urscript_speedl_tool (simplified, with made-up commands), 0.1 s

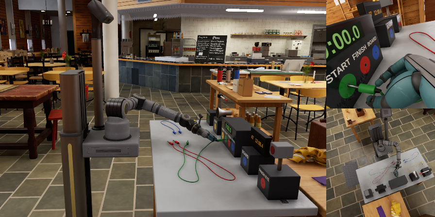R 315 545 1541, 86 50 6, 6 0 -100, 10, tips 12 23 104, 13 55 106, 5 36 62. Base. Camera 588, 0 23 97, 100 -2 0

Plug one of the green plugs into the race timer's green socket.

speedl(in_tool([-0.017, 0.004, -0.006, 0.04, 0.01, -0.03]), a=5)
rq_move(245)
set_thumb([0.000, 0.000, 0.000])
set_index([0.000, 0.000, 0.000])
set_middle([0.000, 0.000, 0.000])
set_base([0.000, 0.000, 0.00])
